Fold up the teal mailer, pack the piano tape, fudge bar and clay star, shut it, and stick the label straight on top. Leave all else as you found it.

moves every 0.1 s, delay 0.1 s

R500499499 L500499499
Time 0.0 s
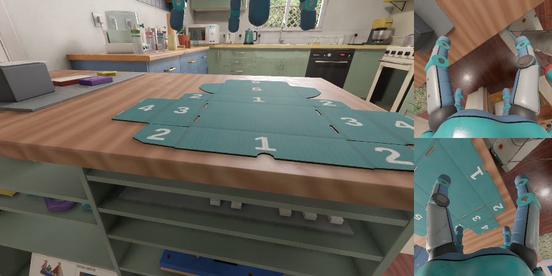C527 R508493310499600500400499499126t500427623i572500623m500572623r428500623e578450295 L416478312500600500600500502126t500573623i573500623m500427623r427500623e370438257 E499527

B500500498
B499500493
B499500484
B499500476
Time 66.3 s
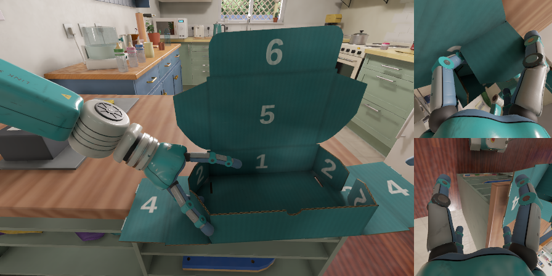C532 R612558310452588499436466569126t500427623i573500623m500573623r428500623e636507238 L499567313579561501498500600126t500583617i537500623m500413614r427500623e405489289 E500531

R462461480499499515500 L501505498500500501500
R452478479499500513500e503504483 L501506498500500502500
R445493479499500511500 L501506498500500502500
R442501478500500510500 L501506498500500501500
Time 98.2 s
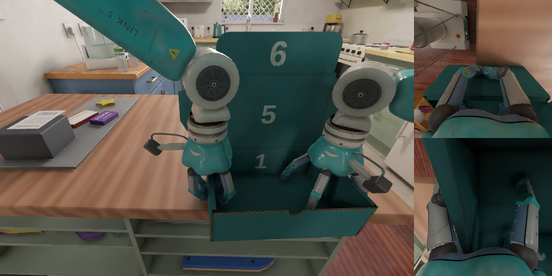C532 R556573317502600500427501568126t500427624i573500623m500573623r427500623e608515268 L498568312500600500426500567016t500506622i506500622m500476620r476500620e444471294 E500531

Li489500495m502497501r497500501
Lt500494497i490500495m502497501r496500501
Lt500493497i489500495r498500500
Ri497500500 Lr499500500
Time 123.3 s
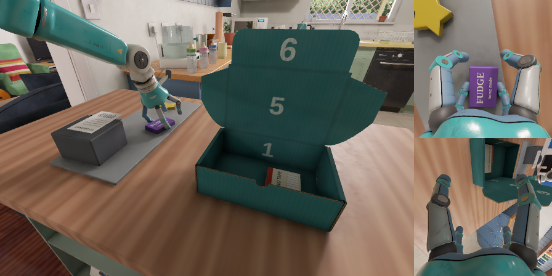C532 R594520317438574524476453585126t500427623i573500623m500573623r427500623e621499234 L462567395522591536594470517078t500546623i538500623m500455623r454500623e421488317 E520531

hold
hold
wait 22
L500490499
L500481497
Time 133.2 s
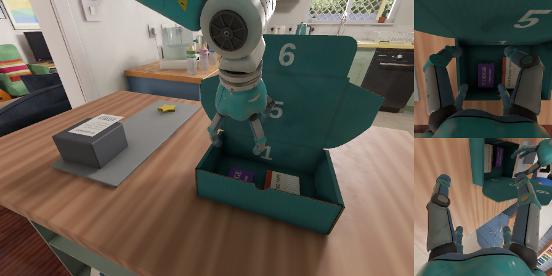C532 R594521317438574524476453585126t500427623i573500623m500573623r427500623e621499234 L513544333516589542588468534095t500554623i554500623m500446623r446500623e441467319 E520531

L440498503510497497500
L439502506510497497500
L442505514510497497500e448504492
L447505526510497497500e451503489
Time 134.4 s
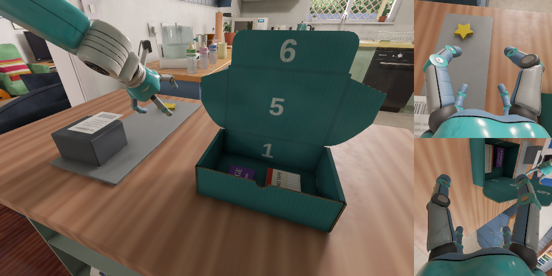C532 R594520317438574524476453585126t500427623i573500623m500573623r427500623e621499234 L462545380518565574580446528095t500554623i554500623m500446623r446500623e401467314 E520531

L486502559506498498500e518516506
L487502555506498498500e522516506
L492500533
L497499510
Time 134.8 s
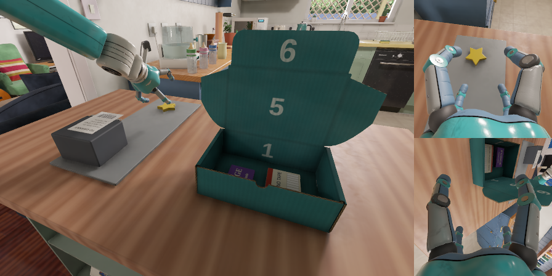C532 R594520317438574524476453585126t500427623i573500623m500573623r427500623e621499234 L456547405517558580578442525095t500554623i554500623m500446623r446500623e408474316 E520531

hold
hold
hold
hold
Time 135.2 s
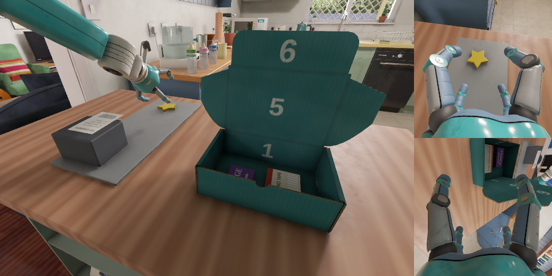C532 R594520317438574524476453585126t500427623i573500623m500573623r427500623e621499234 L456547406517558580578442525095t500554623i554500623m500446623r446500623e409475316 E520531

R499498499 L500498499
Re500502501 Le499502500
Re501504501 Le498502500
R500498499e501505502 Le498502500
Re501505502 Le497501500
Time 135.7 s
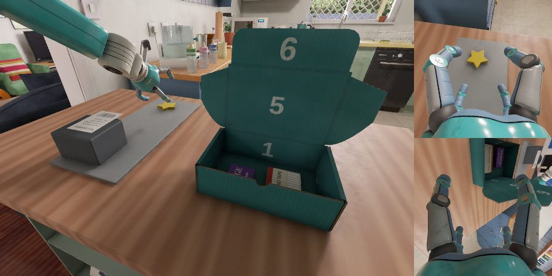C532 R594519317438574524476453585126t500427623i573500623m500573623r427500623e621499235 L456545406517558580578442525095t500554623i554500623m500446623r446500623e409475316 E520531

R500497499e501505502 L500496499e497501500
Re501506502 Le497502500
Re502507503 Le497503500
Re502509503 Le497503500
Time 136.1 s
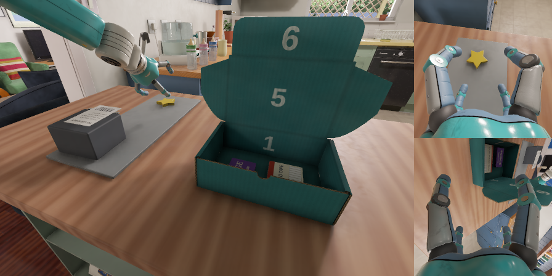C532 R594514317438574524476453585126t500427623i573500623m500573623r427500623e622497235 L456541406517558580578442525095t500554623i554500623m500446623r446500623e408471316 E520531

Re501509503 L499498499e497504499
Re501508503 Le497504499
Re502509504 Le497504499
Re502511504 Le497505499
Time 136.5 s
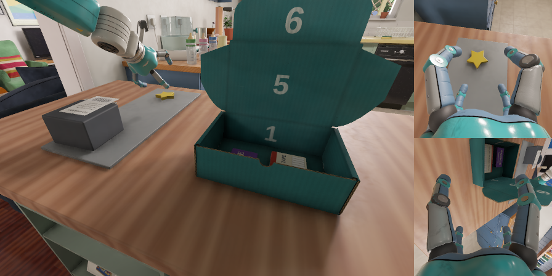C532 R594507317438574524476453585126t500427623i573500623m500573623r427500623e622493237 L456533406517557580577442525095t500554623i554500623m500446623r446500623e407465316 E520531

Re501511505 Le497506498
Re501510505 Le497506498
Re501509505 Le497506498
Re501509505 Le497506498
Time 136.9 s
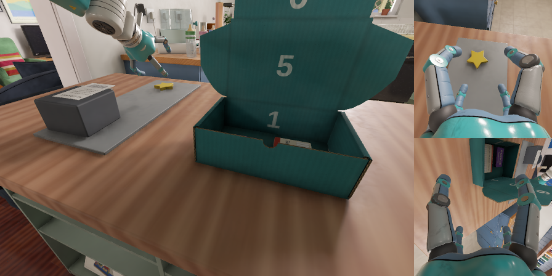C532 R594496317438574524476453585126t500427623i573500623m500573623r427500623e623489239 L456523406517557580577442525095t500554623i554500623m500446623r446500623e405458315 E520531

R500498500e501509505 Le497506498
Re501509505 Le497507498
Re500509505 Le497507497
Re500509505 Le498507498
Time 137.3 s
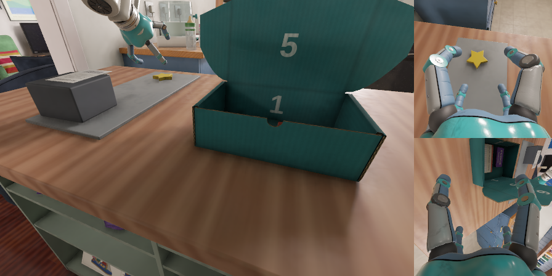C532 R594488317438574524476453585126t500427623i573500623m500573623r427500623e623484241 L456514406517557580577442525095t500554623i554500623m500446623r446500623e404452314 E520531

Re500509505 Le498507498
Re500509505 Le498508497
Re500509505 Le497509497
Re500509505 Le497509497
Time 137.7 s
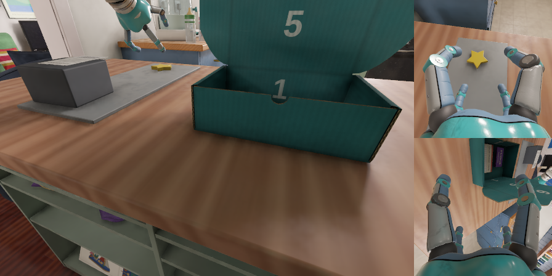C532 R594480317437574524476453585126t500427623i573500623m500573623r427500623e623479243 L456507406517557580577442525095t500554623i554500623m500446623r446500623e403447313 E520531

Re500508505 Le498509497
Re499509506 Le497510497
Re499509506 Le497510497
Re499508506 Le498510497
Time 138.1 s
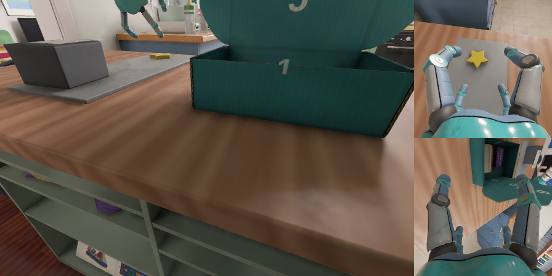C532 R594471316437574524476453585126t500427623i573500623m500573623r427500623e623473245 L456498405517558580577442525095t500554623i554500623m500446623r446500623e402442312 E520531

R500499499e499508506 Le497512497
Re499508506 Le497512498
Re499507506 Le498511498
Re499507505 Le498511498
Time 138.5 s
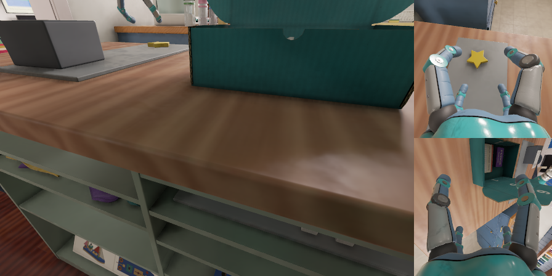C532 R594462316437574524476453585126t500427623i573500623m500573623r427500623e623468247 L456488405517557580577442525095t500554623i554500623m500446623r446500623e401438310 E520531

Re499506505 L499499499e498510499
Re499505504 Le498508499
R500499499e499504503 Le499507499
Re500504501
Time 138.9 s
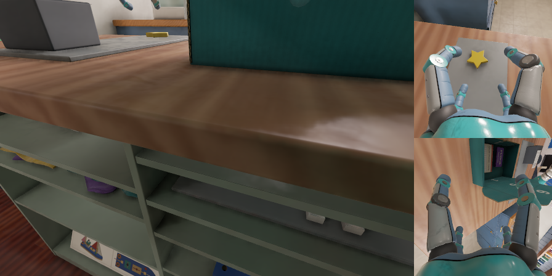C532 R594454316437574524476453585126t500427623i573500623m500573623r427500623e622463250 L456481405517557580577442525095t500554623i554500623m500446623r446500623e400435309 E520531

L500500500
Re499503502 Le500504500
R499500499 L500499499
hold
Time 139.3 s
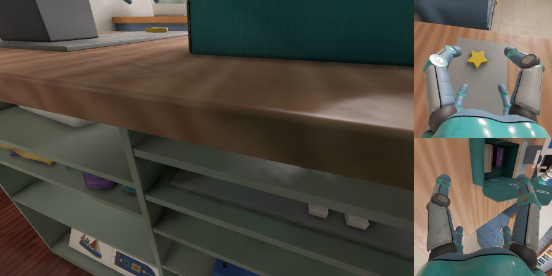C532 R594451316437574524476453585126t500427623i573500623m500573623r427500623e622461250 L456478405517557580577442525095t500554623i554500623m500446623r446500623e400434309 E520531

hold
R500499499
hold
hold
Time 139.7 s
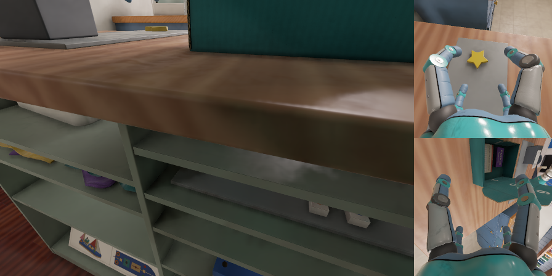C532 R594451316437574524476453585126t500427623i573500623m500573623r427500623e622461250 L456478405517557580577442525095t500554623i554500623m500446623r446500623e399434309 E520531

hold
L502504526
L504510551
L504513553500500501500
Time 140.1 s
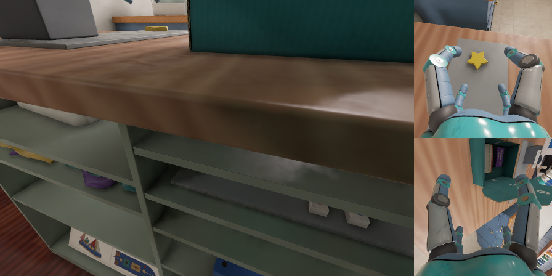C532 R594451316437574524476453585126t500427623i573500623m500573623r427500623e622461251 L456479413517557580577442525095t500554623i554500623m500446623r446500623e407438315 E520531

L503508542
L502504536501499500500
L502505531
L501504517
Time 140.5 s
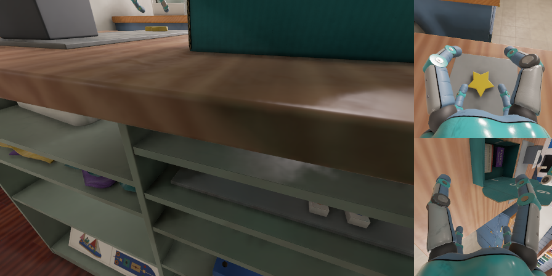C532 R594451316437574524476453585126t500427623i573500623m500573623r427500623e622461250 L458483431516558580577442526095t500554623i554500623m500446623r446500623e423450322 E520531

L499500504
hold
hold
L499502497500490500500
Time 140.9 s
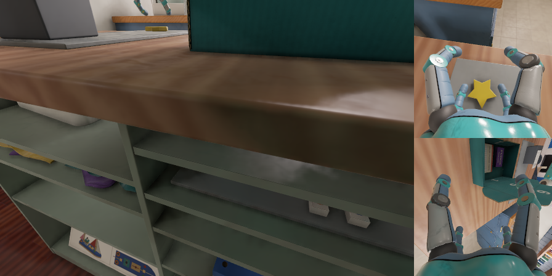C532 R594451316437574524476453585126t500427623i573500623m500573623r427500623e622461251 L458484434516557580577442526095t500554623i554500623m500446623r446500623e425451323 E520531

L498503495501479500500
L499502493502473501500
L497503493502470501500
L497507494502470500500
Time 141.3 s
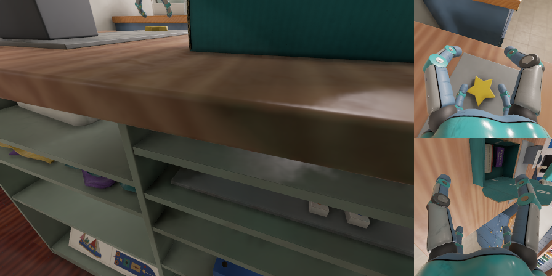C532 R594451316437574524476453585126t500427623i573500623m500573623r427500623e622461250 L456486432490556582567442547095t500554623i554500623m500446623r446500623e434448323 E520531

L498515495502475500500
L498521496501484500500
L498518498501493500500
L499511498500498500500
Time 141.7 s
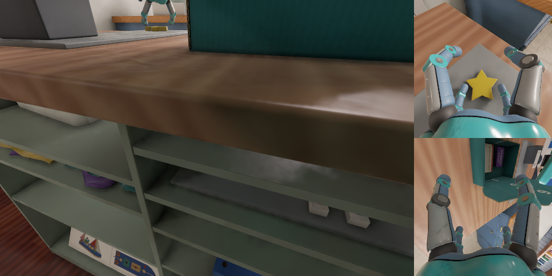C532 R594451316437574524476453585126t500427623i573500623m500573623r427500623e621461250 L455492430466554577550441564095t500554623i554500623m500446623r446500623e445455323 E520531

hold
L501501499
hold
hold
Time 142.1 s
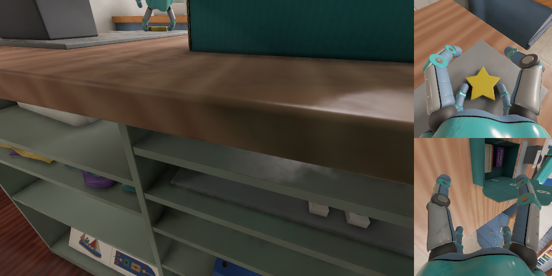C532 R594451316437574524476453585126t500427623i573500623m500573623r427500623e622461250 L455495430465554576549441565093t500554623i554500623m500447623r447500623e446457323 E520531

L500502499t500493500i493500500m500506500r506500500
L500503498t500488500i487500500m500512500r512500500
L500503497i488500500m500512500r512500500
L501502497t500493500i488500500m500512500r512500500
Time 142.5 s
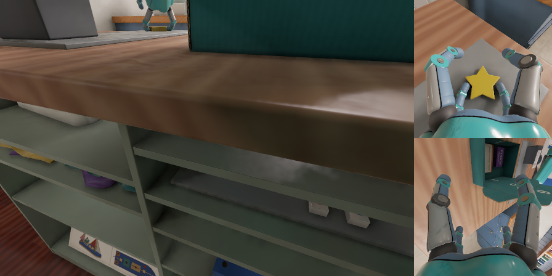C532 R594451316437574524476453585126t500427623i573500623m500573623r427500623e622461250 L455496430465554576548441565081t500548623i548500623m500453623r453500623e446457323 E520531

L501501498t500496500i489500500m500499500r499500500
L500501498t500490500i495500500
L500501498t500495500i495500500
Lt500494500
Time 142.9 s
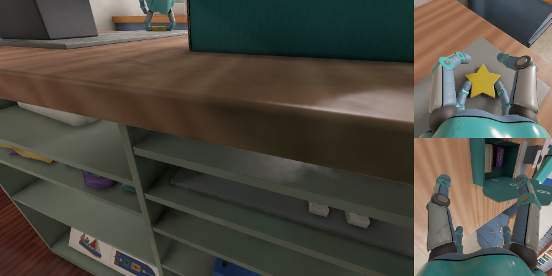C532 R594451316437574524476453585126t500427623i573500623m500573623r427500623e622461250 L455496429465554576549441564067t500539624i536500623m500458623r458500623e445456323 E520531

L500502499500500500500t500498499i496500499m500505499r505500499
Lt500495498i492500498m500510498r510500498
Lm500510499
Lr509500499
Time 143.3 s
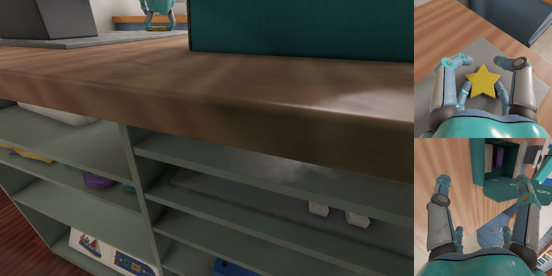C532 R594451316437574524476453585126t500427623i573500623m500573623r427500623e622461251 L456497429465554576548441564059t500532622i529500622m500459623r459500623e445456323 E520531

hold
hold
L500495499
L500486499
L500470493500502500500
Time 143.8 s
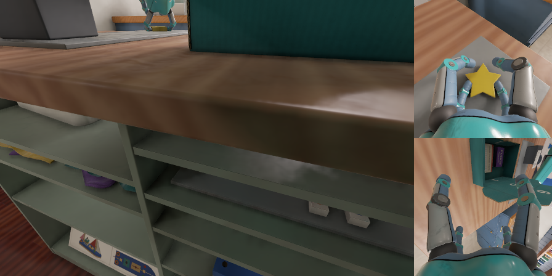C532 R594451316437574524476453585126t500427623i573500623m500573623r427500623e622461250 L456497429465554576548441565057t500530622i526500621m500460623r460500623e445456323 E520531

L501456482500505500500
L502460471500508500500e467447487
L504478463499510501500
L505492459498511501500
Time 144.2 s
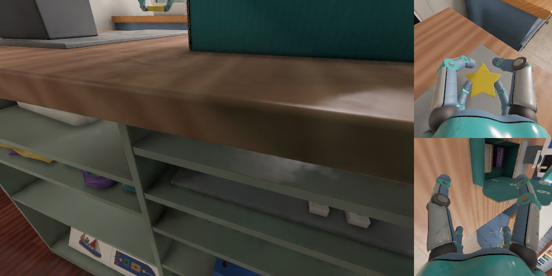C532 R594451316437574524476453585126t500427623i573500623m500573623r427500623e622460251 L457482422470554579553441561057t500530622i526500621m500460623r460500623e435439320 E520531

L505495453498512500500e458475484
L506494444498515500500e451480481
L507492438498517501500
L508492436498518501500
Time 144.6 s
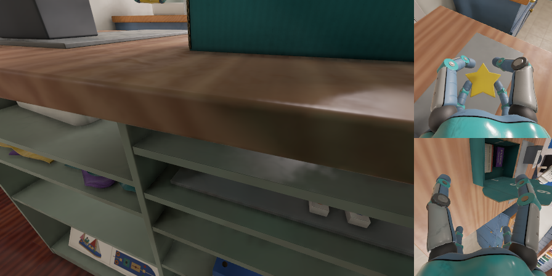C532 R594451316437574524476453585126t500427623i573500623m500573623r427500623e622460250 L459480402485556581564443551057t500530622i526500621m500460623r460500623e417427312 E520531

L508493436498518501500
L508493437498518501500e465493476
L512493439497519501500e471495478
L518493440497519501500e478497482
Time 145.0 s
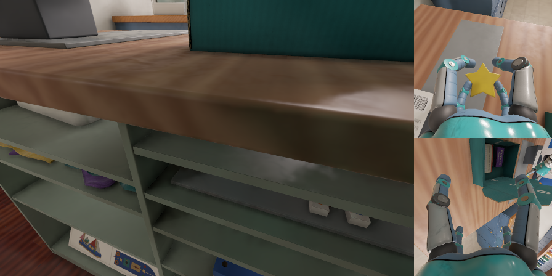C532 R594451316437574524476453585126t500427623i573500623m500573623r427500623e622460251 L464476371509558581577445531057t500530622i526500621m500460623r460500623e396422299 E520531

L525493444497520501500e487496487
L534492450497521502500e499492492
L543492458498521502500e512489499
L550493466498521501500e523486504
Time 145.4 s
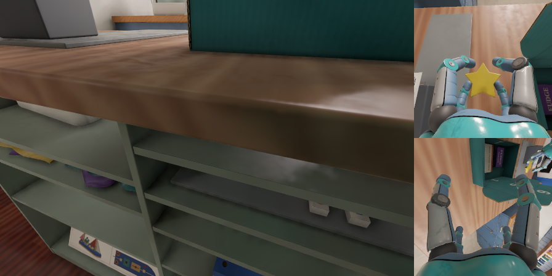C532 R594451316437574524476453585126t500427623i573500623m500573623r427500623e622460251 L478474348531562572585447508057t500530622i526500621m500460623r460500623e395418295 E520531

R500498499 L554493472497520501500e531485507
L557492477497520500500e536487509
L558493479498519500500e539489509
L558493480498519501500e541491509
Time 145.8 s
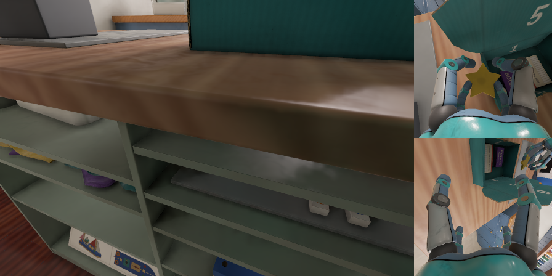C532 R594451316437574524476453585126t500427623i573500623m500573623r427500623e621460251 L499471338549564559584448487057t500530622i526500621m500460623r460500623e406413298 E520531

L558493480498519501500e542495508
L558492481498519500500e542498507
L553501482498518500500e540504509
L545515484498515500500e537510512
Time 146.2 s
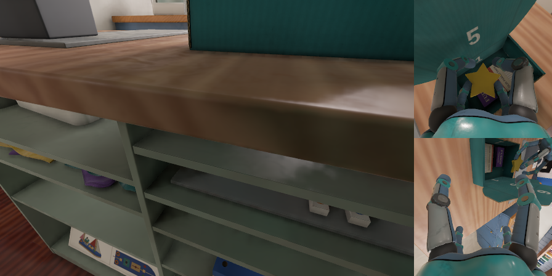C532 R594451316437574524476453585126t500427623i573500623m500573623r427500623e622460251 L526469329562566542578448465057t500530622i526500621m500460623r460500623e424411301 E520531

L529519490499510500500
L512509496
hold
hold
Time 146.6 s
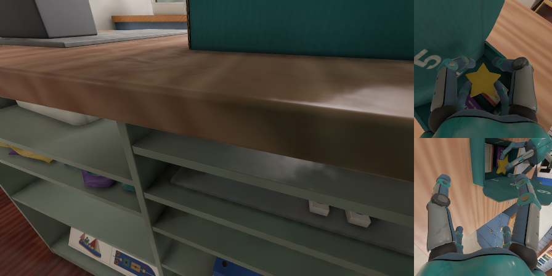C532 R594451316437574524476453585126t500427623i573500623m500573623r427500623e621460250 L539475325568567530572448454057t500530622i526500621m500460623r460500623e436414305 E520531

hold
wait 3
L499498499
hold
hold
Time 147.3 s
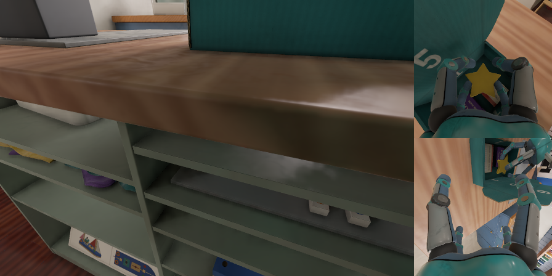C532 R594451316437574524476453585126t500427623i573500623m500573623r427500623e621460251 L539475325568567531572448454057t500530622i526500621m500460623r460500623e435414305 E520531

hold
L499517500
L499534500
L500540499
L500534499
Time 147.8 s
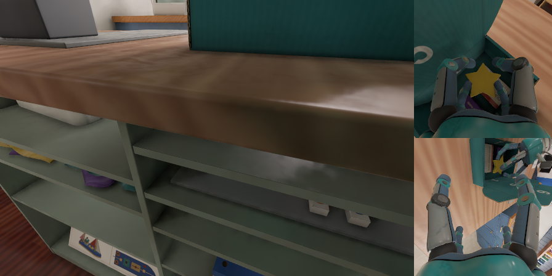C532 R594451316437574524476453585126t500427623i573500623m500573623r427500623e621460250 L539485325567567531572448454057t500530622i526500621m500460623r460500623e438420310 E520531

L499524498
L499514499e503510506
L500506499
hold
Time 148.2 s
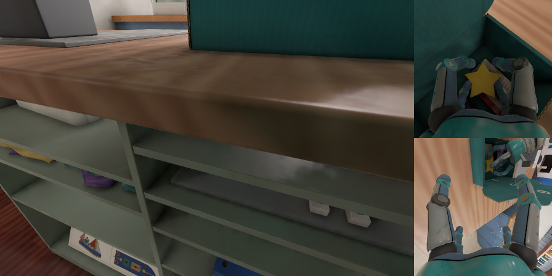C532 R594451316437574524476453585126t500427623i573500623m500573623r427500623e621460251 L539495325568567531572448454057t500530622i526500621m500460623r460500623e439425313 E520531

hold
hold
L499498499t500501500i502500500m500507499r507500499
L499497499t500507501i509500502m500502500r502500500
L500495500t500513501i516500502m500496500r496500500
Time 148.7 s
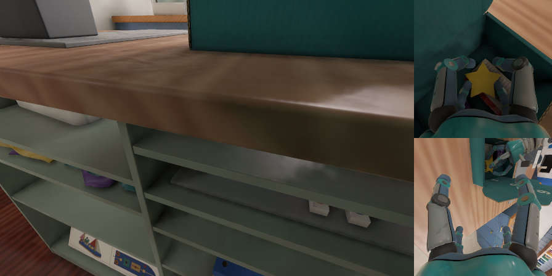C532 R594451316437574524476453585126t500427623i573500623m500573623r427500623e622460251 L539495325568567531572448454057t500530622i527500621m500460623r460500623e439425313 E520531

L500494500t500513501i517500501m500495500r495500500
L499495499m500495500r495500500
Li506500500m500497500r497500500
L500498499
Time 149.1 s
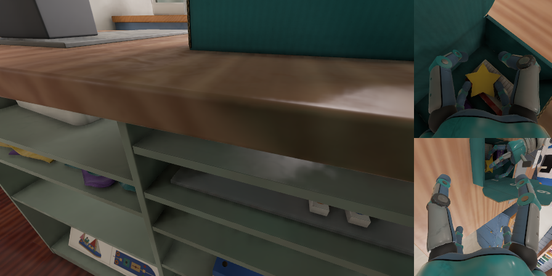C532 R594451316437574524476453585126t500427623i573500623m500573623r427500623e621460251 L539493325568567531572448454076t500545623i544500623m500455623r455500623e439424312 E520531

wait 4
L500499499
hold
hold
hold
R500497499 L500497499
R499493499e498496501 L500493499e495507506
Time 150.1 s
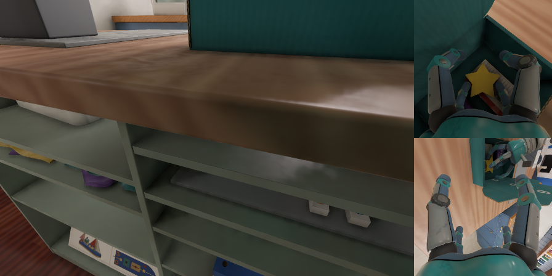C532 R594451316437574524476453585126t500427623i573500623m500573623r427500623e621460251 L539493325568567531572448454077t500545623i545500623m500454623r454500623e439424312 E520531

R499487498e497492501 L500487499e491510511
R499482498e496486501 L499482499e491506510
R499479499e496482500 L499478498e493501507
R500475499e495478501 L500475499e493498505
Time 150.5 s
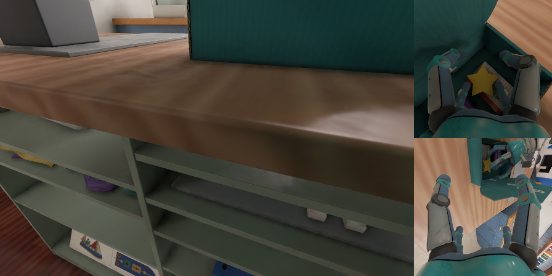C532 R594450316437574524476453585126t500427623i573500623m500573623r427500623e620461251 L539493325568567531572448454077t500545623i545500623m500454623r454500623e436431315 E520531

R499475499501500499500e495478501 L500476500e494496504
R499476499e496479500 L500477499e496493503
R500477499500500500500e496478500 L500476498e497490502
R500478499e496478500 L500477499e497489501
